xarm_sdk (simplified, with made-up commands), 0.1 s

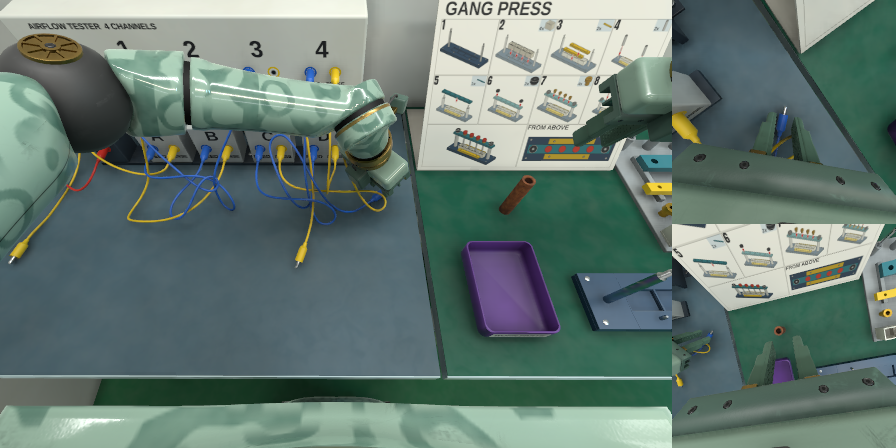R 466 -340 211, 35 0 -94, 0 -100 0, 26. L 520 -83 38, 22 -26 -94, -75 -66 1, 23. Base. Head 0 59. Camera 154 0 508, 51 0 -86, 0 -100 0
right.set_servo_cartesian([466.3, -339.9, 211.5, -179.8, -20.7, -0.1])
right.set_gripper_position(199)
left.set_servo_cartesian([520.5, -83.1, 38.4, 179.4, -19.8, -48.3])
left.set_gripper_position(176)
base.move(0.0, 0.0, 0.0)
head.move(0.1, 59.0)

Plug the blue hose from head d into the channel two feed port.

right.set_servo_cartesian([466.1, -339.8, 211.6, -179.8, -20.7, -0.1])
left.set_servo_cartesian([519.7, -82.7, 35.1, 179.4, -19.8, -48.3])
base.move(0.1, 0.0, 0.0)
